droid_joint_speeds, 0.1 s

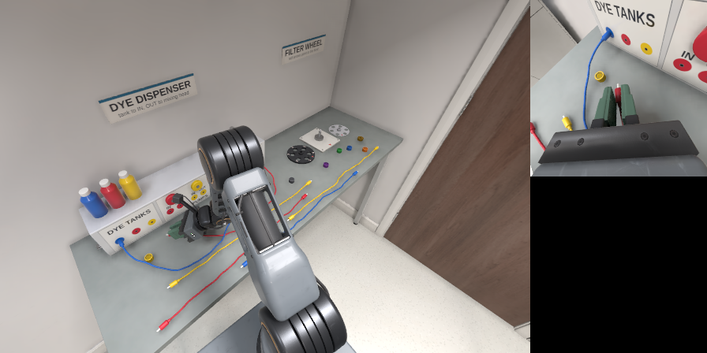R joints 7 45 117 104 54 27, 530 89 73, 47 74 -49, 81 -58 -10, 12. Torso joints 515. Base. Camera 5 117 747, 57 -43 -70, -60 -80 0

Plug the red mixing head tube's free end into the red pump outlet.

[0.04, -0.11, 0.23, 1.04, -0.15, 0.02, 1.00, 0.000, 0.000, 0.000, 0.00]
